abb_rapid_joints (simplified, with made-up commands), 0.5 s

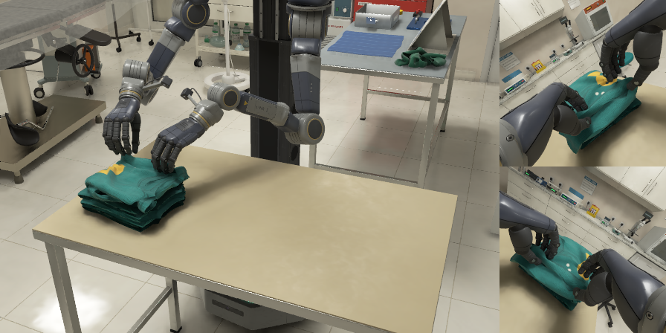R joints 33 39 -59 98 24 -58 25, 585 -57 108, 28 26 -92, 91 24 34, 29, tips 15 25 124, 21 68 125, 4 69 125, -13 69 122, -28 71 109. L joints 19 28 -41 97 12 -59 19, 586 50 88, 31 -24 -92, -92 18 -35, 15, tips 15 -33 125, 21 -63 125, 4 -63 125, -12 -58 122, -28 -60 109. Torso joints 517. Base. Camera 1521 868 729, -76 -45 -47, -51 86 -1
T_ROB_R: MoveAbsJ [32.8,39.2,-59.4,97.7,24.0,-58.3,25.1], v10, fine, tool0;
T_ROB_R: g_MoveTo 28.9;
T_ROB_R: Set_thumb [14.9,24.6,124.4];
T_ROB_R: Set_index [21.2,68.4,125.0];
T_ROB_R: Set_middle [3.9,68.7,125.4];
T_ROB_R: Set_ring [-13.0,69.4,121.7];
T_ROB_R: Set_little [-27.9,71.3,109.0];
T_ROB_L: MoveAbsJ [18.6,27.7,-41.0,96.9,12.1,-58.9,19.5], v10, fine, tool0;
T_ROB_L: g_MoveTo 14.8;
T_ROB_L: Set_thumb [15.2,-33.2,124.5];
T_ROB_L: Set_index [20.6,-63.3,125.3];
T_ROB_L: Set_middle [4.3,-62.5,125.4];
T_ROB_L: Set_ring [-12.2,-57.9,121.8];
T_ROB_L: Set_little [-27.9,-59.7,109.1];
Set_torso [517.0];
Set_base [0.0,0.0,0.0];

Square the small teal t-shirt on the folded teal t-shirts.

T_ROB_R: MoveAbsJ [29.5,45.3,-57.5,91.8,32.4,-61.3,22.9], v50, fine, tool0;
T_ROB_R: g_MoveTo 40.9;
T_ROB_R: Set_thumb [14.9,18.8,124.4];
T_ROB_R: Set_index [21.2,74.5,125.0];
T_ROB_R: Set_middle [3.9,75.2,125.4];
T_ROB_R: Set_ring [-13.0,75.5,121.4];
T_ROB_R: Set_little [-28.0,77.6,109.0];
T_ROB_L: g_MoveTo 12.8;
T_ROB_L: Set_thumb [15.2,-33.5,124.5];
T_ROB_L: Set_index [20.6,-61.8,125.3];
T_ROB_L: Set_middle [4.3,-62.4,125.5];
T_ROB_L: Set_ring [-12.2,-57.1,121.8];
T_ROB_L: Set_little [-27.8,-59.6,109.1];
Set_base [0.1,0.1,0.0];
